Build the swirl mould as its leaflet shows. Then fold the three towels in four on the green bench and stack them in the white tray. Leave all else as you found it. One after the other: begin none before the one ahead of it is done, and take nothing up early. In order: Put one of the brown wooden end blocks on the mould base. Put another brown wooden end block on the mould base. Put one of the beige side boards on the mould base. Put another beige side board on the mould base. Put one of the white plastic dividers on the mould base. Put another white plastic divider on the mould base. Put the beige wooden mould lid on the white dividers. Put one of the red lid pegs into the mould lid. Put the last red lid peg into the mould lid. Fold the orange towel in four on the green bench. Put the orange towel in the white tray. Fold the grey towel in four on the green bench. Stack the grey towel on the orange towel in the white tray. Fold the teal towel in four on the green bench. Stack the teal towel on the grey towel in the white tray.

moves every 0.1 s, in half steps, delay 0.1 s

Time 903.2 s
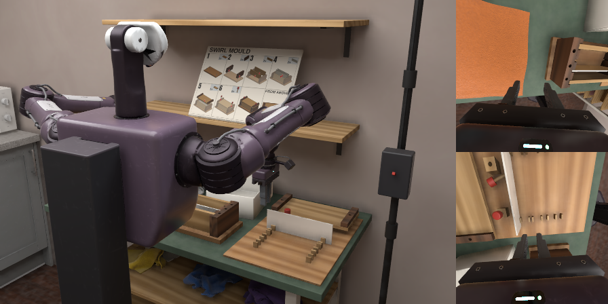C517 R532651580500600500449500414018e549553512 L411649625523596486583473451050e350563577

R585498476
R583498475
R584504473e520518480
R579516474
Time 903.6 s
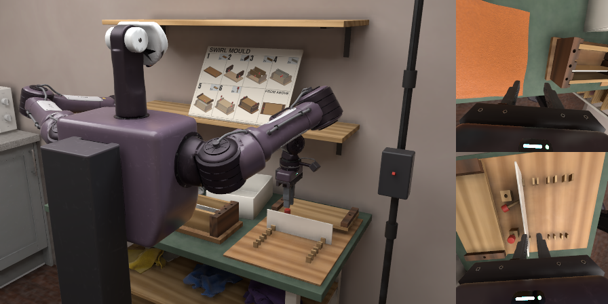C517 R551651576500600500449500414018e555554505 L411649625523596486583473451050e349563577

R565538476
R547556481e513546501
R525564489
R507564494e503550512
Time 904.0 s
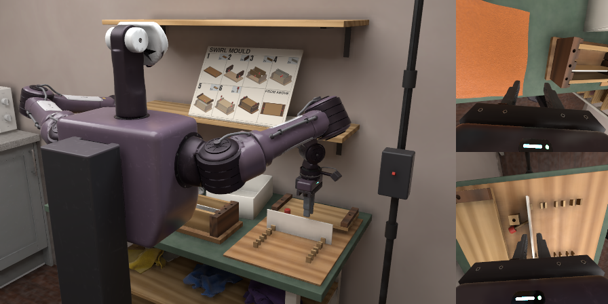C517 R565659571500600500449500414018e559561501 L411649625523596486583473451050e349563577

R501548498e502546510
R500532496e497530512
R500516496
hold
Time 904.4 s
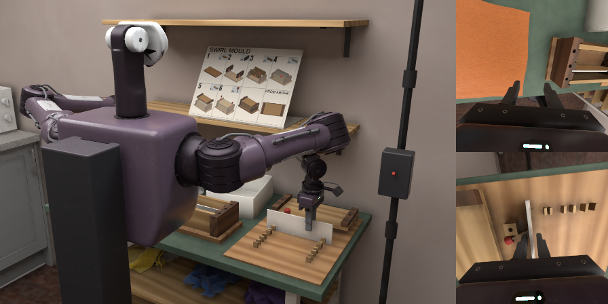C517 R567670571500600500448500414018e560569503 L411649625523596486583473451050e349563577

hold
hold
R501498498500500500497
R500498500500498500482
hold
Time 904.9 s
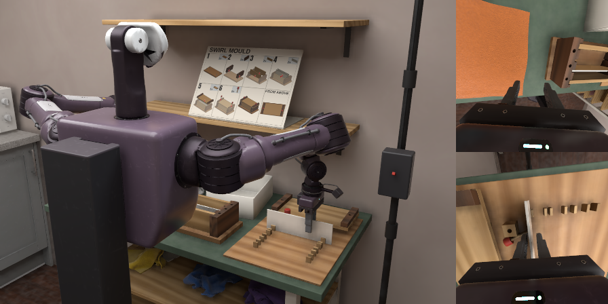C517 R566671571500600500448500414018e560570503 L411649625523596486583473451050e349564577

hold
hold
hold
hold
R500478496
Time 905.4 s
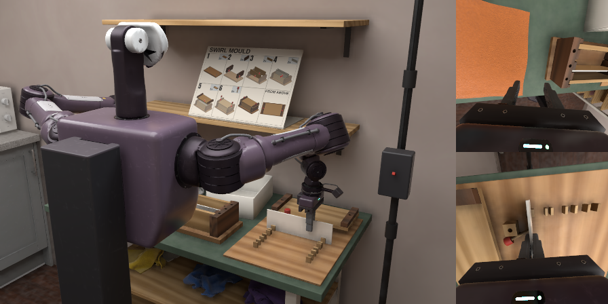C517 R566671571500600500449500414003e560570503 L411649625523596486583473451050e349564577

R500454496
R499432497
R496418498499500502500
R483414504
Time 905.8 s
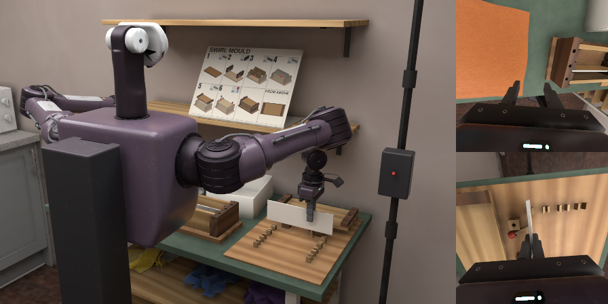C517 R566660571500600500449500414003e560565501 L411649625523596486583473451050e349564577

R467422510499502502500
R449442517e480468522
R433462523e471466531
R422480523e471478535
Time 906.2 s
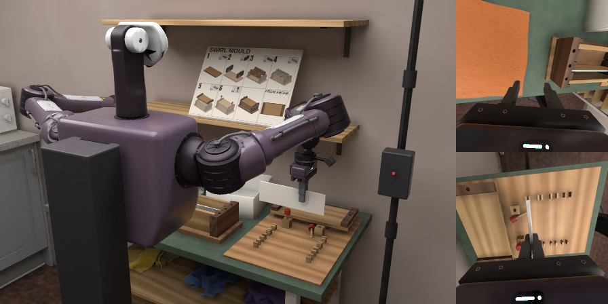C517 R560646574499600500448500414003e558558501 L411649625523596486583473451050e349563577

R419492521e474490534
R416496522
R416496522e468494538
R417498520e463488540
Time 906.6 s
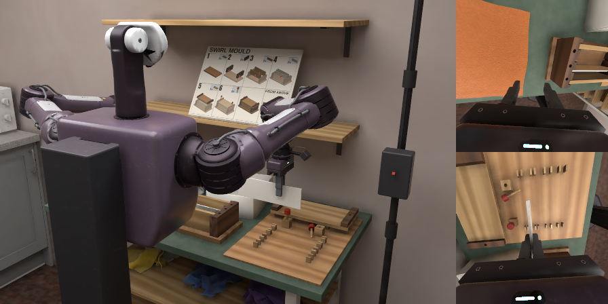C517 R541643579500600500448500414003e552554508 L411649625523596486583473451050e349564577

R418498518e463492540
R415496520
R417498520
R418498523
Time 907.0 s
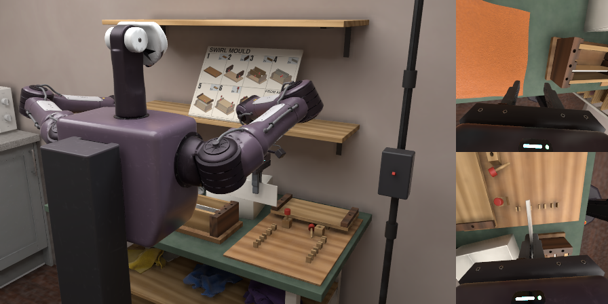C517 R522643584500600500449500414003e545552516 L411649625523596486583473451050e349563577

R418498523e448502543
R418496523e437488540
R418496523e435492539
R419498526e435506539
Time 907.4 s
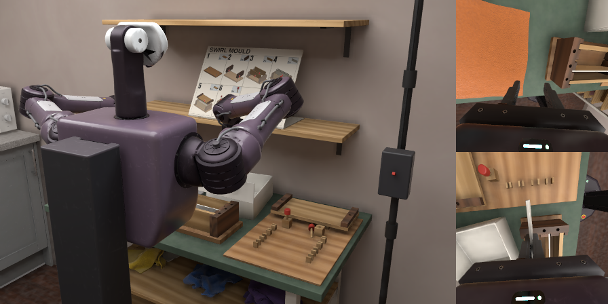C517 R501643591500600499449499414003e533551525 L411649625523596486583473451050e350564577

R421502526e432514540
R430512524
R443520521
R460518515
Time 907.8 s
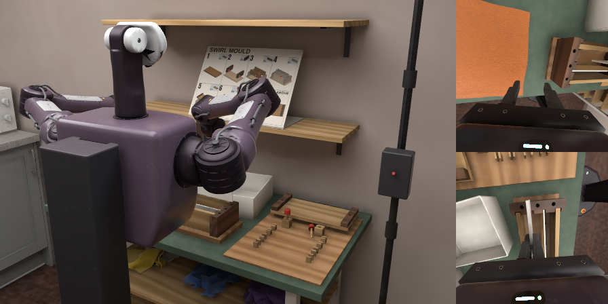C517 R484645597500600499449499414003e520553532 L411649625523596486583473451050e350563577

R474512508
R488506501
hold
hold
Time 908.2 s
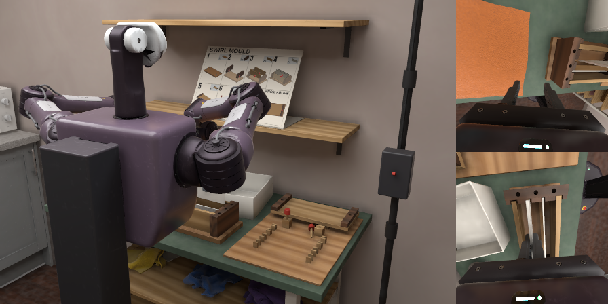C517 R479647600499600500448499414003e514556535 L411649625523596486583473451050e350563577

R500498496
hold
hold
hold
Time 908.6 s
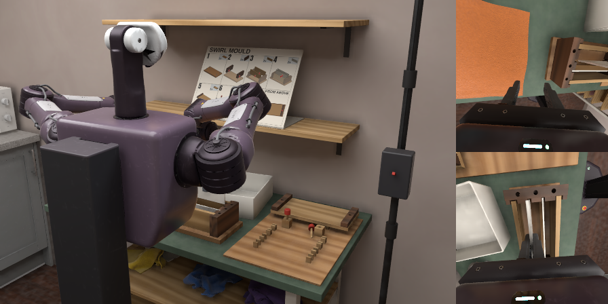C517 R479647600499600500449499414003e514556535 L411649625523596486583473451050e350563577

R501500494501500498500
R501504494
R500504496
R500506496
R502508496
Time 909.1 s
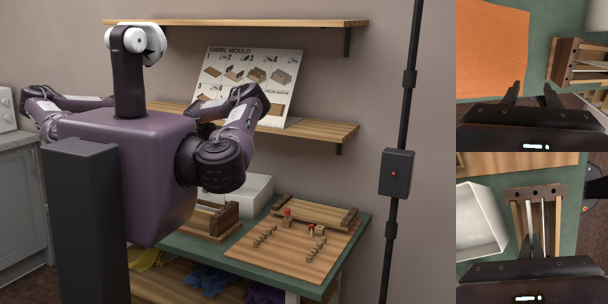C517 R479648599500600500449500414003e514557536 L411649625523596486583473451050e350563577

R502510496
R502508496
R500508496
R500510496
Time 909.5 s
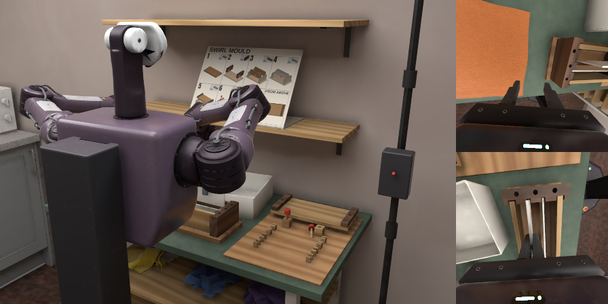C517 R479651599500600500449500414003e514558536 L411649625523596486583473451050e350563577

R502510496
R502508496
R502508496
R500510496
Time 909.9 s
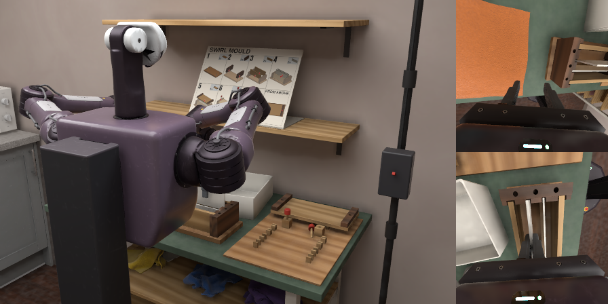C517 R479653599500600500449500414003e514559536 L411649625523596486583473451050e350563577

R500510496
R502508496
R502508496
R502510496
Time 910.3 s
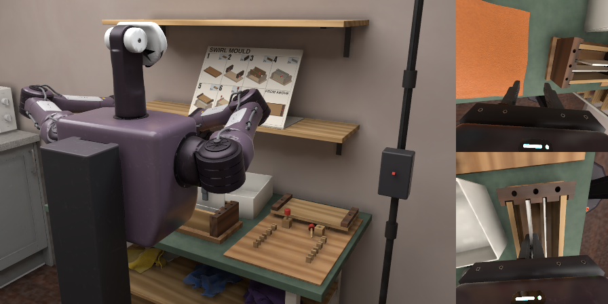C517 R479656599500600500449500414003e514561537 L411649625523596486583473451050e350563577

R502510496
R502508496
R502508496
R500510496
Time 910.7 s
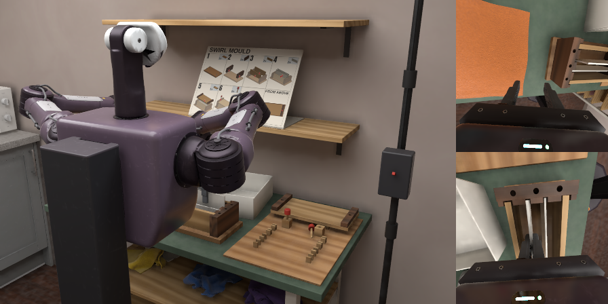C517 R479658599500600500449500414003e514562537 L411649625523596486583473451050e350563577

R500510496
R502508496
R502508496
R500510496
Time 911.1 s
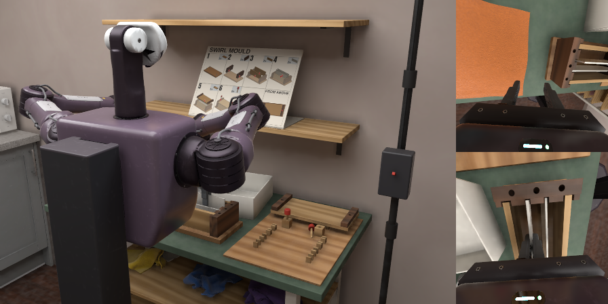C517 R479661599500600500449500414003e513564537 L411649625523596486583473451050e350563577

R499510497
R499508497
R502508496
R502510496
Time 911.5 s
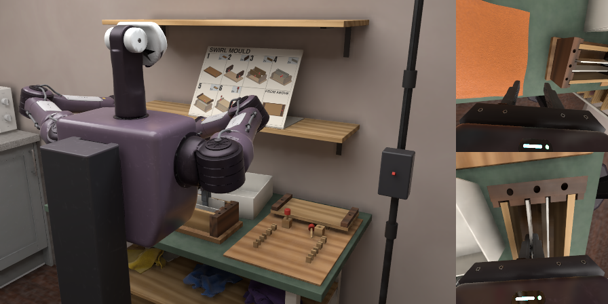C517 R479663599500600500449500414003e513566538 L411649625523596486583473451050e350563577

R502510496
R502508496
R502508496
R502508496
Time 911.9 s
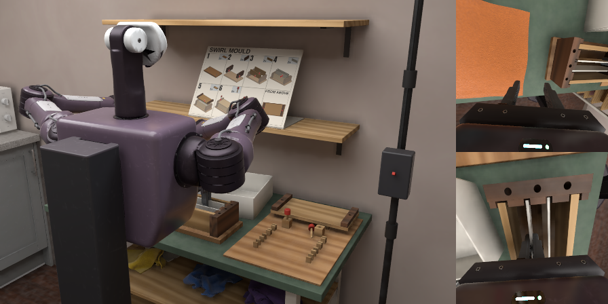C517 R479666599500600500449500414003e513567538 L411649625523596486583473451050e350563577

R500510496
R500510496
R500508496
hold
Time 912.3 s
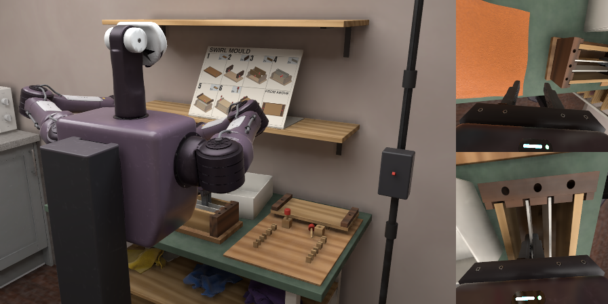C517 R479668599500600500448500414003e513569538 L411649625523596486583473451050e350563577

R502498496
hold
hold
hold
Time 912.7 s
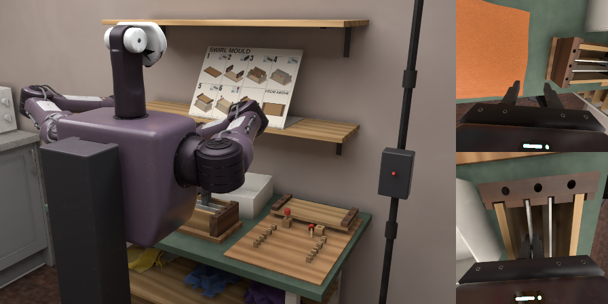C517 R479668599500600500449500414003e513569538 L411649625523596486583473451050e350563577

hold
hold
R500498496500500500512
hold
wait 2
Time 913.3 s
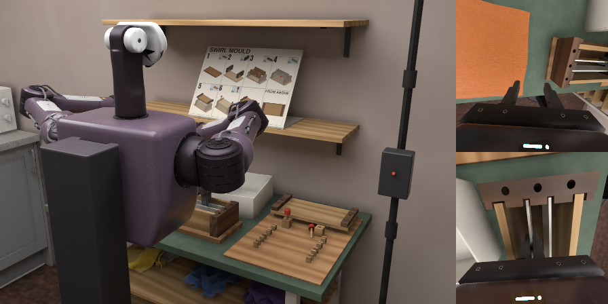C517 R479668599500600500449500414011e513569538 L411649625523596486583473451050e350563577

hold
hold
R502482496
R502464496
R502450496
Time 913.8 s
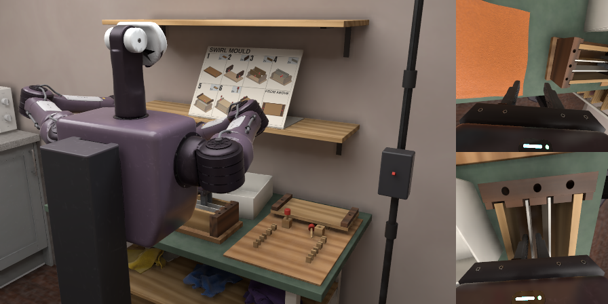C517 R479667599500600500449500414015e513568538 L411649625523596486583473451050e350563577

R502438496500498500507
R509436495500490500500
R513442495500482500510
R514456497500482500500
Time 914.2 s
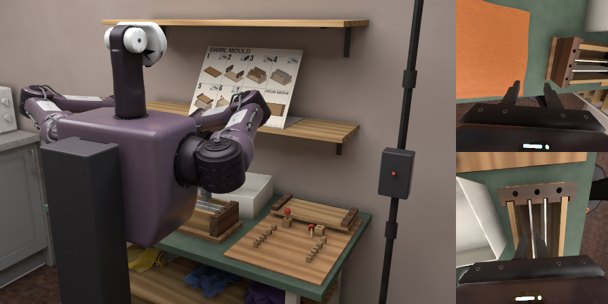C517 R480654599500600500452500413015e514561536 L411649625523596486583473451050e350563577

R511474496500488500500
R506488496
hold
hold
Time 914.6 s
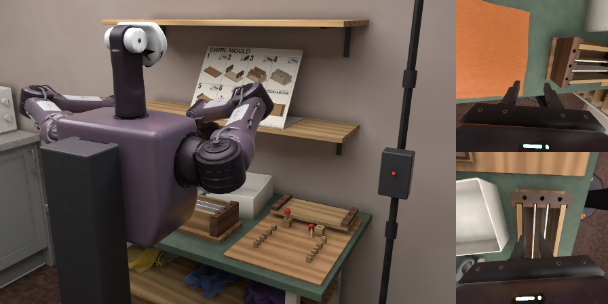C517 R482648599500600500460500408025e516556535 L411649625523596486583473451050e350563577

hold
B500499500
B500491500
B500476500
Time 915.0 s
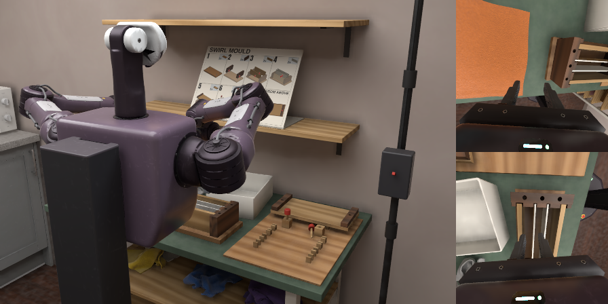C517 R482648599501600500460500408025e516556535 L411649625523596486583473451050e350563577

B500461500
R513496490501500503500 B500452499
B500450499
B500454499
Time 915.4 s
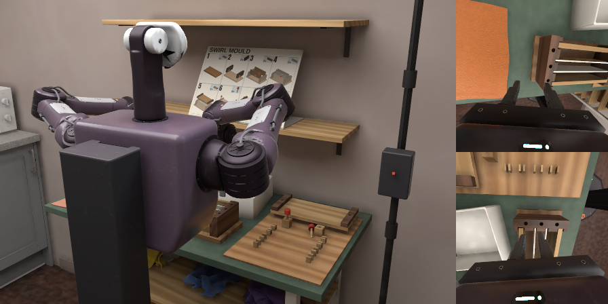C517 R499647590500600500460500408025e530556527 L428649616523596486583474450050e363563570

B500465500
B500481500
R490500502
hold
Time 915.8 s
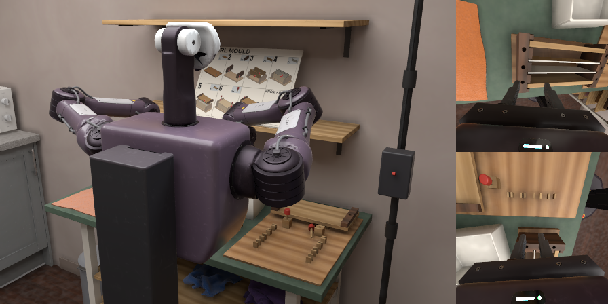C517 R511647583499600500460500408025e543556520 L440649609522597487583474450050e377564562

hold
hold
hold
hold
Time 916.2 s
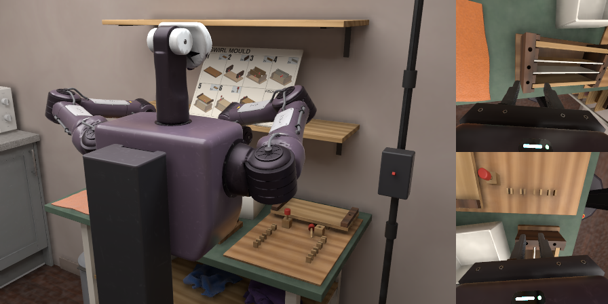C517 R509648585500600500460500408025e543556520 L437650610523596486583473451050e377564563

hold
hold
hold
hold
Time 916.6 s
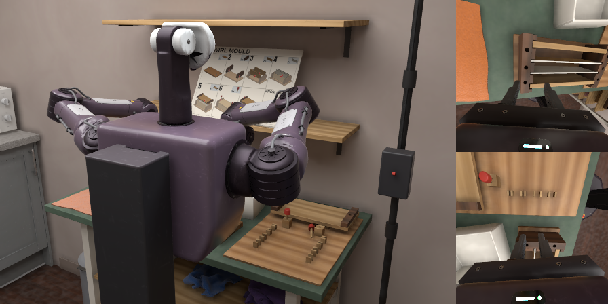C517 R509648584500600500460500408025e543556520 L438649610523596486583473450050e377563563

R513498490501492498500 L520492494504500502500
R526496485502484496503 L540488489507500503500
R537494481501478494500 L558486486510500502500
R546494479501472492504 L569484487512498503500
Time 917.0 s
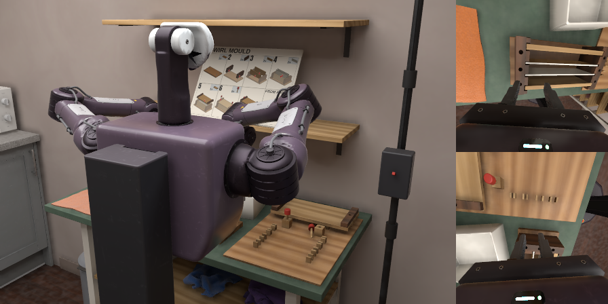C517 R513647583502600500468501405025e545555519 L444648609522597490583476450050e378563563

R548496480501468492500 L573484488512498503500
R552498481500468491500 L575486489512500503500
R553496484500470491500 L575488489514500504500
R554496487501470492504 L576490492514498502500e556476522
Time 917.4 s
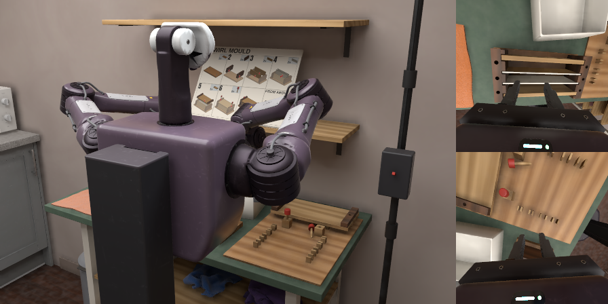C517 R522647580508600502488503401029e550551515 L458645608519598497584482449050e385560567

R556496487501468492500 L576490492514498502500e560478522
R558498486500468491500 L575490494514500502500e565484522
R558498488501470492500 L575496494513500501500
R559498489501470492504e516484483 L578498497512498499500
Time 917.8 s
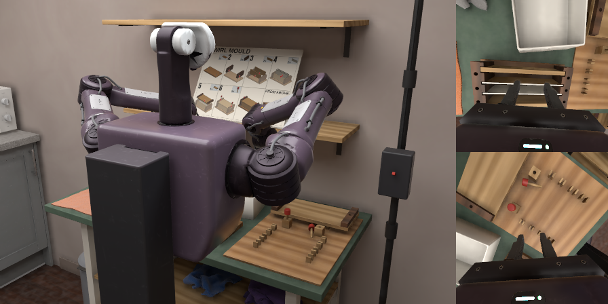C517 R537646577514599505516503401033e555547511 L477644606517598509585491447050e397555572

R561496490500470491500e519488482 L578500497512498499500
R561496490500470491500e530504482 L578498497512498497500
R563498491501470492500e536510478 L578500497512500497500
R563500491501468492504e540516478 L578500497512500497497
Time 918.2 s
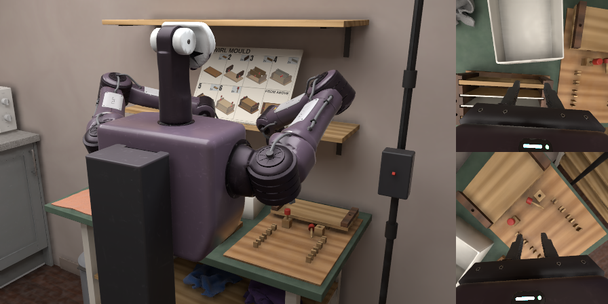C517 R550646576519598509539501408037e561545506 L495644606518597518585494448050e412554575

R569498493504470491500e547522473 L577500499511498496500
R572500495507472490500e545516467 L576502501511498496500
R577502494508472491500e541512466 L577504503512500497500
R581502499510472491500e545520461 L576504505513500495500
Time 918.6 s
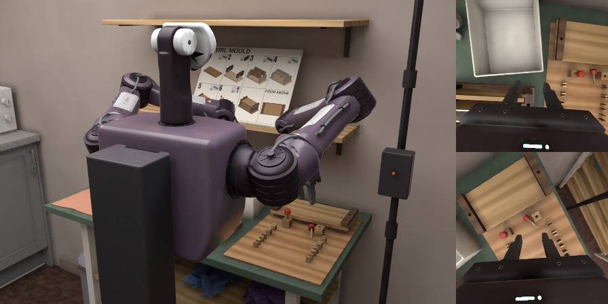C517 R566646575522596518559501420041e571548499 L512645607520594526586496448047e427554576

R584506502511472490500e548534460 L576506507513500495500
R583510506509474489504e548546460 L574508511513498495500
R580512511511474490500e542550464 L571510518515498496500
R577516514511472490500e532540466 L567516523515500496500
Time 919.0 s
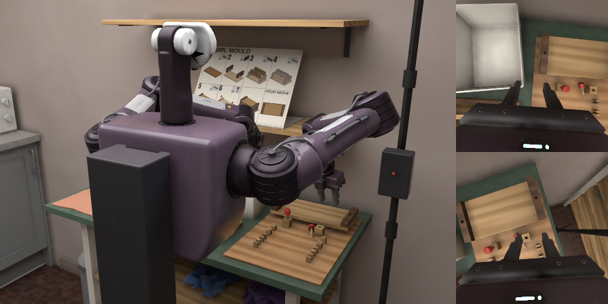C517 R585648576524592530575501434041e582554489 L530647610523591536586499449047e442557574

R561522520508474491500e518534484 L558532523
R545528526508478492500e512542499 L542548523
R530540526505488493500e503546512 L527552523
R519548521503496497500e494538524 L518548519
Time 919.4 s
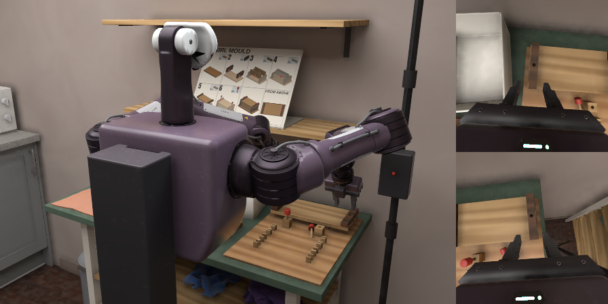C517 R598655581524589540586500448045e588563484 L542655615524589540586500449047e456564571

R509542515 L510538513
R503528508 L506524507
R499510502 L501510503
hold
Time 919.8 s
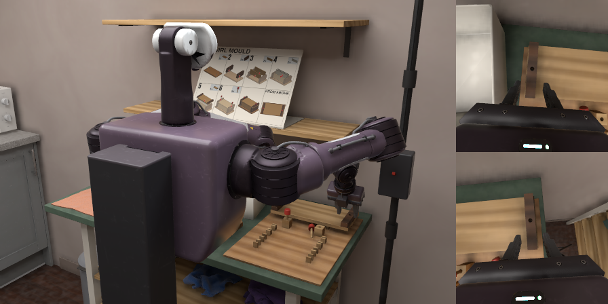C517 R601663585524588540586500449045e587569488 L545663618524588540586500449047e462571569

hold
R496498500
hold
hold
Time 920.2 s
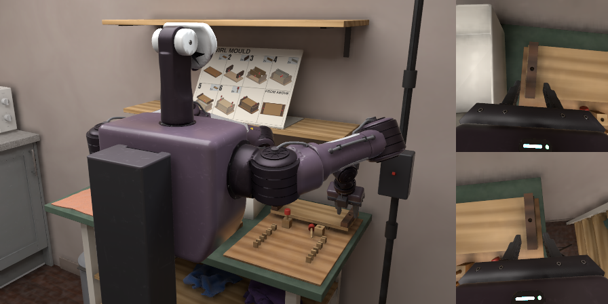C517 R601663585524588541586500449045e587569488 L545663618524588540586500449047e462572569

hold
R496496500 L494498499
hold
R496498500
hold
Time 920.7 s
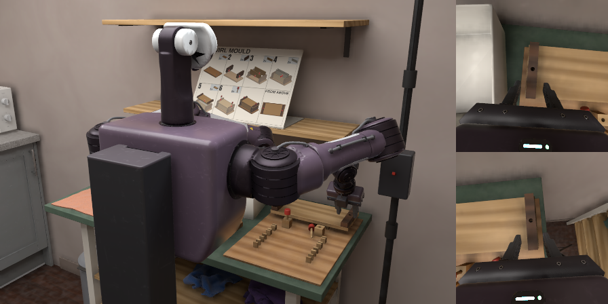C517 R601663585524588541586500449045e586569488 L545663618524588540586500449047e462572569

R496498498
R496500498 L496502498500498500497
R498504499 L498506499
R499506502500500500497 L499508502
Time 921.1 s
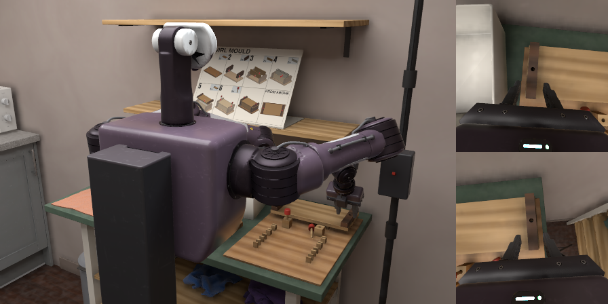C517 R600663585524588541586500449045e586569488 L545664618524588540586500449047e462572569

R499508502500500500497 L499508502
R499510502 L497508501
R500508500 L497508501
R500506500 L497508503501500498497
